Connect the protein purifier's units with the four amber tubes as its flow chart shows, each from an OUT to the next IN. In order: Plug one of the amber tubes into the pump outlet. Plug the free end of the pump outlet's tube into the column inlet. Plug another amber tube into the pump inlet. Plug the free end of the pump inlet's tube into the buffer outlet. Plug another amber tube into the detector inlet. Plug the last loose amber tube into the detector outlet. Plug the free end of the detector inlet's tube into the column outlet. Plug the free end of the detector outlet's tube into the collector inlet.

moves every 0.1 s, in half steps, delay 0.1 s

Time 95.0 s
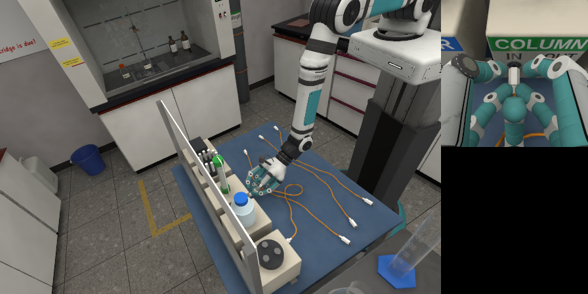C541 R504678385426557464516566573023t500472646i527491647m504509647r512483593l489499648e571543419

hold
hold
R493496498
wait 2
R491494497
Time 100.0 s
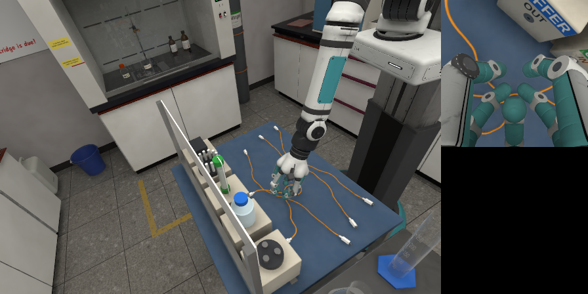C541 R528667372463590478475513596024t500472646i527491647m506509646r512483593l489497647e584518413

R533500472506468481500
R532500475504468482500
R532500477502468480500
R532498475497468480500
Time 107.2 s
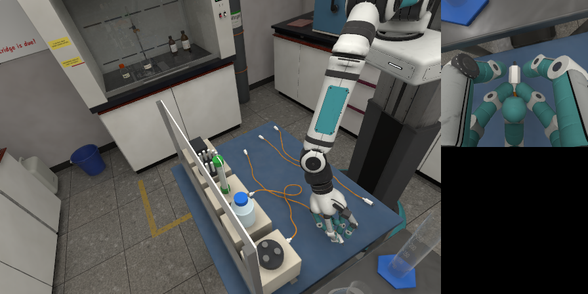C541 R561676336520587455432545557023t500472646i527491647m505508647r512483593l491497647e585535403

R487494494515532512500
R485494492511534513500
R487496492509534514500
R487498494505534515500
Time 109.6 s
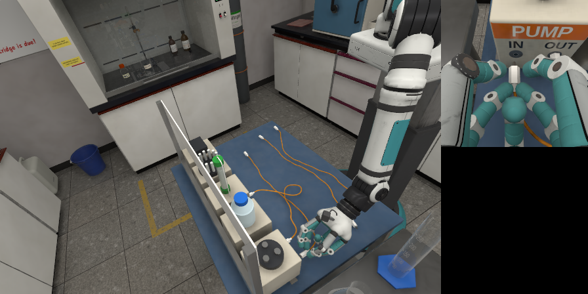C541 R538678325428558462514566574023t500472646i527491647m505508647r512483593l491497647e603548386

hold
R496498499502504499500
R488496496502508499500
R488496496
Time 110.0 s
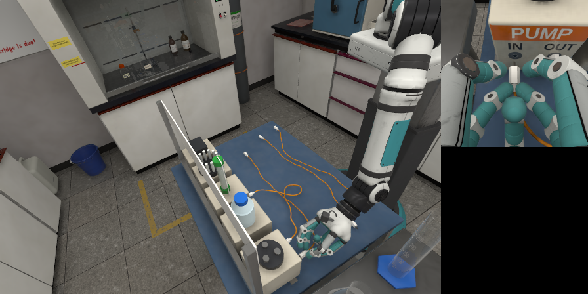C541 R537678325428559464516565574023t500472646i527491647m505508647r512483593l491497647e603549386

R493496498
R494496500
R494496500
R496496499
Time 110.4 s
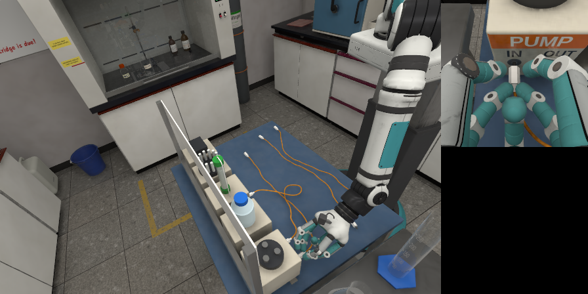C541 R535678324427559465517565574023t500472646i527491647m505508647r512483593l491498647e603550387

R493494498
R491494497
R488494496
R488494496
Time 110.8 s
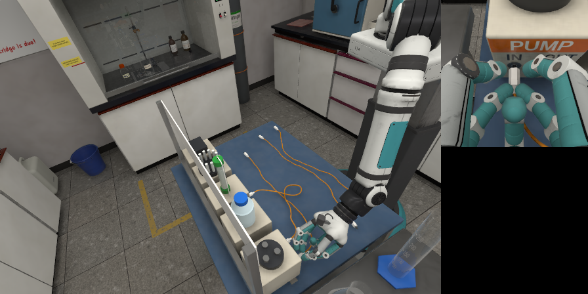C541 R534677323427559465517565574023t500472646i527491647m504509647r512483593l490499647e603550387

R488492496
R485492494m496493496
R483492493l509500496
hold
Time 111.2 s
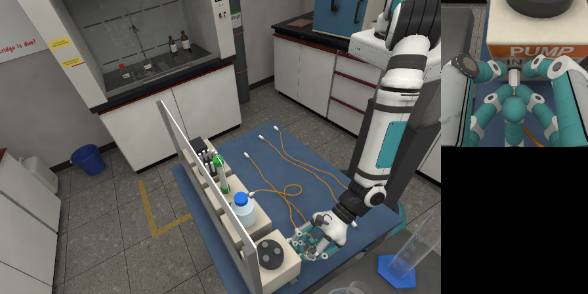C541 R533677323427559465517565574024t500472646i527491647m503510647r512483593l489500647e602550387

Rm498495497l506499497
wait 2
R496496499
R503498501
R506500504
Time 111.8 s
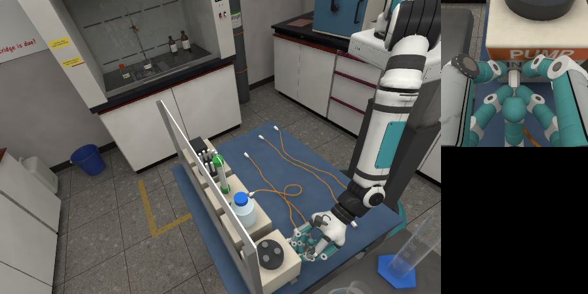C541 R532677323428559465517565574024t500472646i527491647m502511647r512483593l489500647e602550387

R508502506
R508500506500500500500l505502498
R508500506m496498498l503503498
hold
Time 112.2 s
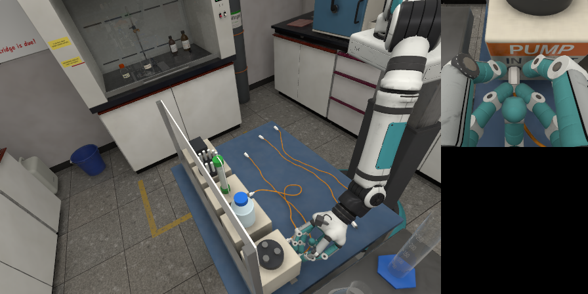C541 R533678323427559465517565574023t500472646i527491647m504508646r512483593l491497647e602550387

Rm498499499l501502499
R503498503
hold
Rm502503500l497499500
hold
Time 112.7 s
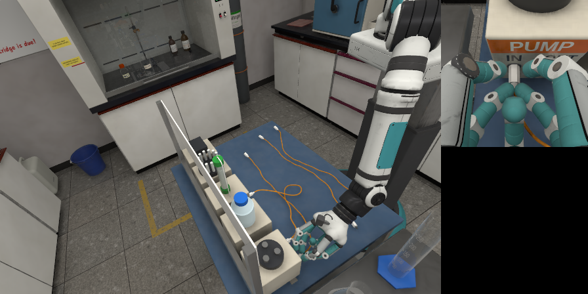C541 R534678323427559465517565574023t500472646i527491647m504508646r512483593l492498646e603550387

hold
Rm502503500l497499500
Rm501501501
Rm501500501l499499501
hold
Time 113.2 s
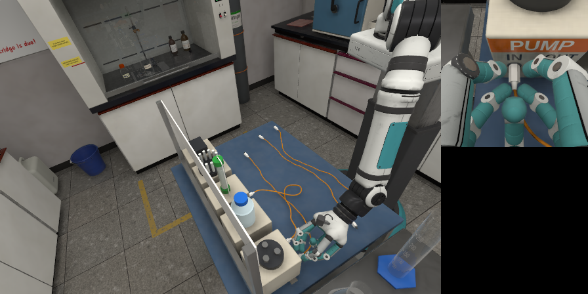C541 R534678323427559465517565574025t500472646i527491647m507511646r512483593l488497646e603550387

hold
Rm500499500l501500500
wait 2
R514472516502502499500
R525450532503504497500
R519446557503514497500
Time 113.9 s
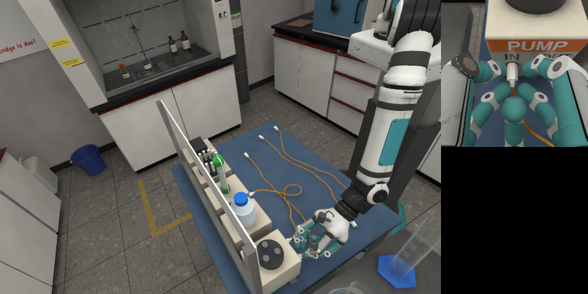C541 R535674325427560466518564574025t500472646i527491647m507510647r512483593l488496647e603547387

R506458582505524496500
R491474594506528498500
R480488597504532499500
R475496597504534499500
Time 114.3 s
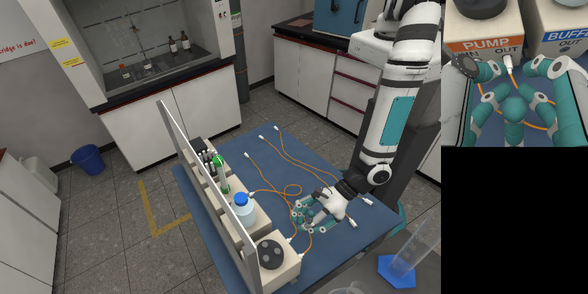C541 R535667343424562481532561572025t500472646i527491647m507510647r512483593l488496647e603534389

R475498595504536501500
R473500596504536501500
R473502596503536501500
R473500596503536501500
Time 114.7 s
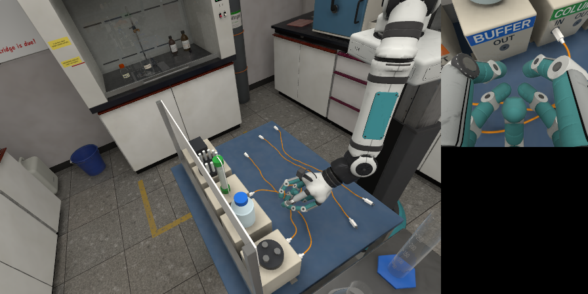C541 R529667364422563502550560563025t500472646i527491647m507510647r512483593l489496647e599533392

R472500594503536501500
R473500591503536501500
R473502589503536501500
R474502587501538504500
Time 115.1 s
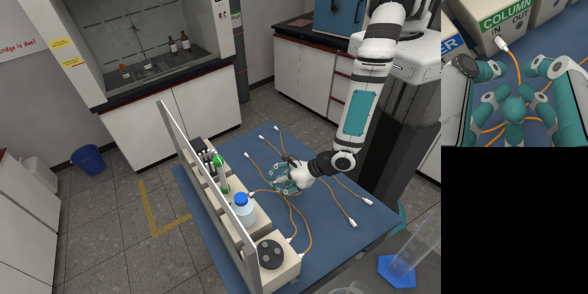C541 R523668384425562524565559548025t500472646i527491647m507510647r512483593l489496647e593533397

R473500585501538504500
R475500584499536503500
R475500582499536503500
R477502582499536504500
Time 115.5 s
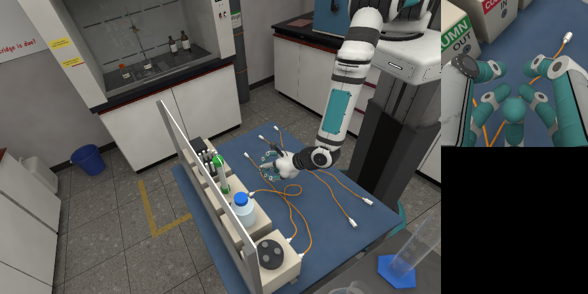C541 R517668403434561543574561528025t500472646i527491647m507510647r512483593l489496647e586535402

R476502580499536504500
R475502578499536503500
R477504575497536503500
R479512575497536505500
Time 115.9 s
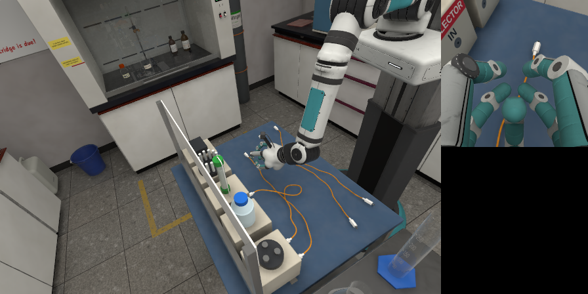C541 R512669420446560559578563507025t500472646i527491647m507510647r512483593l489496647e579538409

R478520573497534505500
R480534561497528503500
R486544547498520501500
R494546527500510500500
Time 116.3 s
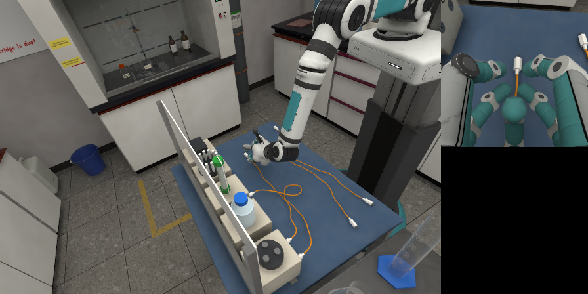C541 R507676434460560569575564487025t500472646i527491647m507510647r512483593l489496647e572545416

R497538511
R501520504
hold
hold
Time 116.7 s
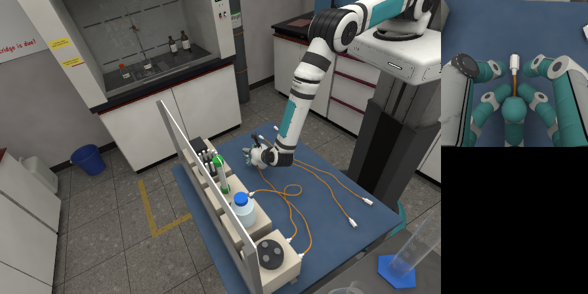C541 R506682436462560570575564486025t500472646i527491647m507510647r512483593l489496647e571554417

hold
R491506518498504501500
R482514534498508501500
R481520538
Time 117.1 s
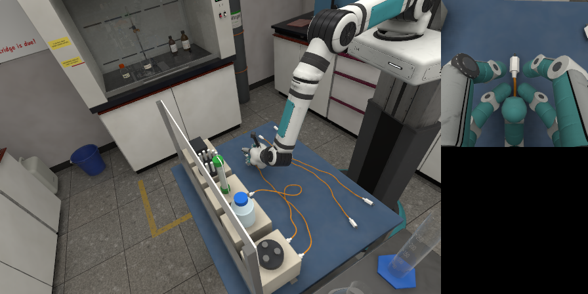C541 R505684439463561571575564484025t500472646i527491647m507510647r512483593l489496647e570555418

R487522530501502502500
R493520517
R499514509
R499506504500500500500
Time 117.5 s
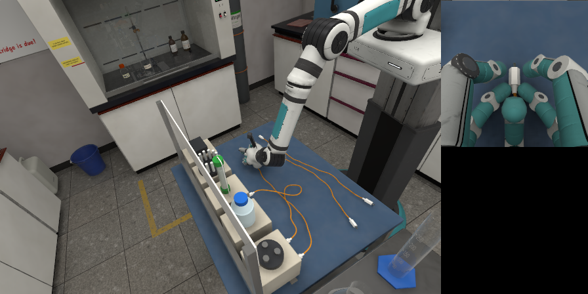C541 R502688444464560571574565483025t500472646i527491647m507510647r512483593l489496647e568561422

hold
Rm500501500
Rl499501500
Rm496498499l503502500
Rm496499500
Rl502503500
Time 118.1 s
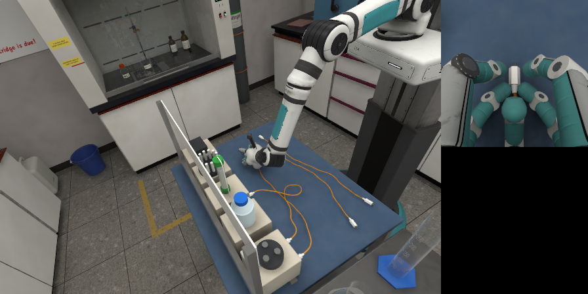C541 R502689444464560572574565483024t500472646i527491647m507509646r512483593l489496647e568562422

Rm496499499l502504499
Rm496499499l503504498
Rm495498499l504505498
Rm495498498l504505497
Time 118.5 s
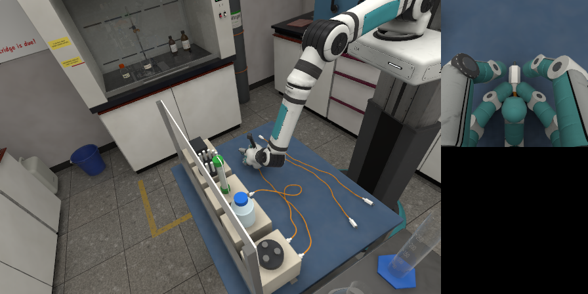C541 R502689444464560572574565483023t500472646i527491647m506508647r512483593l491497647e568562422

Rm494497497l505505497
Rl506506496
hold
hold
R503490501
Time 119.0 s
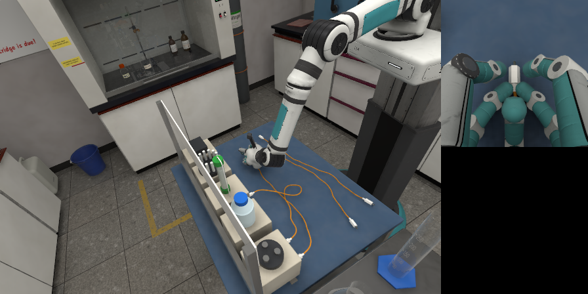C541 R502689444464560572574565483023t500472646i527491647m506507647r512483593l491497647e568562422

R503478501
R501470502
R501470502
R501480504
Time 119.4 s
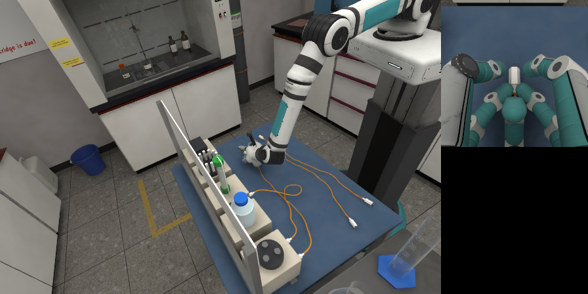C541 R502685444464560571574565483023t500472646i527491647m505509647r512483593l490499647e568558422

hold
hold
hold
R522498489503494497500
R538498475506484494500
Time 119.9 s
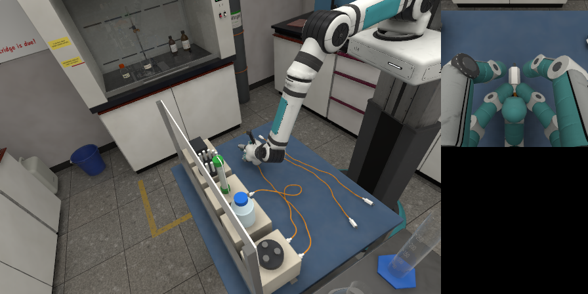C541 R502683444464560571574565483023t500472646i527491647m505509647r512483593l490499647e568556422

R544496468508476493500
R544496468510470492500
R544494468510466492500
R540490468508466493500
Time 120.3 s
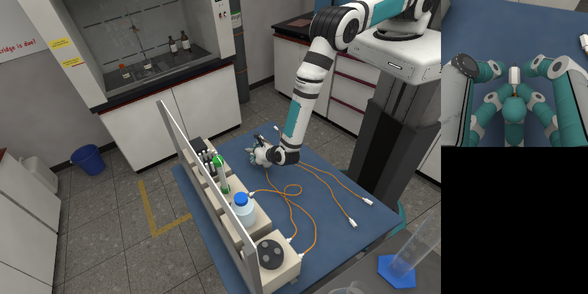C541 R511683437456558568579562499023t500472646i527491647m505509647r512483593l490499647e572552416

R537486466506466494500
R536484463506466494500
R533478460504464494500
R530474458503464495500
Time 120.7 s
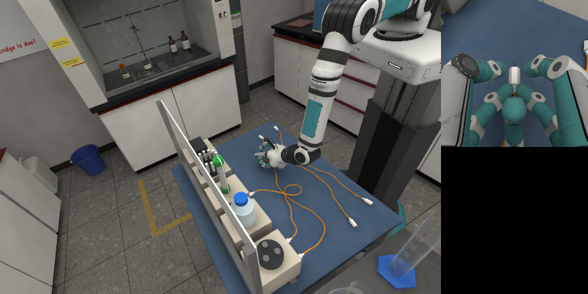C541 R518680429442557558579557524023t500472646i527491647m505509647r512483593l490499647e577547410

R525470454503464495500
R520470451501464497500
R516472448497466499500
R515474444497464497500
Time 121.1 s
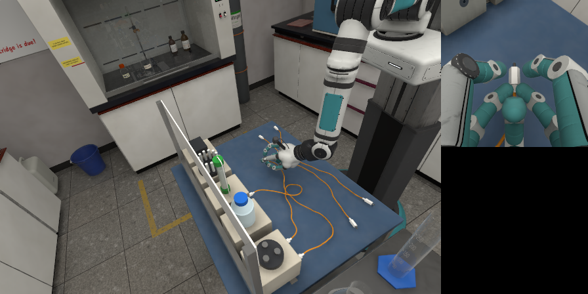C541 R523674418430558542571554546023t500472646i527491647m505509647r512483593l490499647e582538405

R514478441495464497500
R513484437493464498500
R510490435493464498500
R509492432493464498500
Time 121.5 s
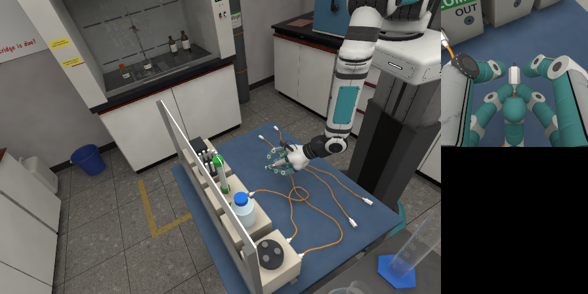C541 R526670404422560520557554561023t500472646i527491647m505509647r512483593l490499647e586532403

R510496429493464498500
R508498428491466499500
R503502427489466499500
R500506424489464499500
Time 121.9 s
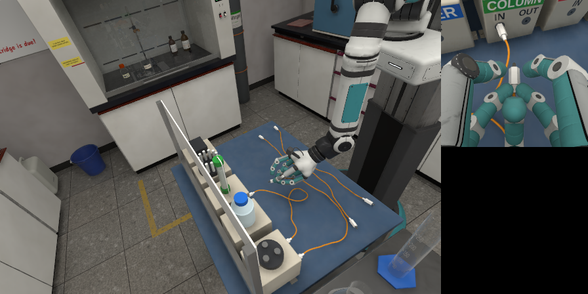C541 R528670387421561496541557571023t500472646i527491647m505509647r512483593l490499647e588531402

R491510423489464499500
R482516426489468499500
R474522441490478501500
R469524458491486503500
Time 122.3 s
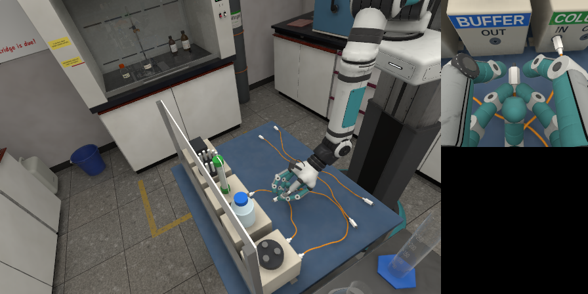C541 R526672370425560472522562575023t500472646i527491647m505509647r512483593l490499647e587534402

R470520474493494504500
R477514487495500504500
R488508496
hold
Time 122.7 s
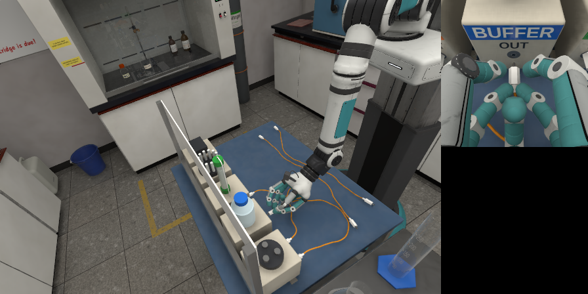C541 R520677362426557465516566573023t500472646i527491647m505509647r512483593l490499647e584542402

hold
hold
R496496499
R491496497499500498500
R491498497
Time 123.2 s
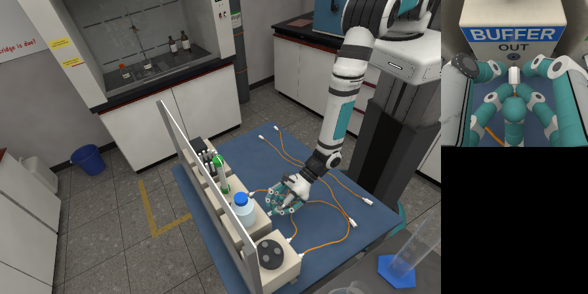C541 R519677362426557465516567573023t500472646i527491647m505509647r512483593l490499647e584543402

R493498498
R496496499
R495496497
R493496498
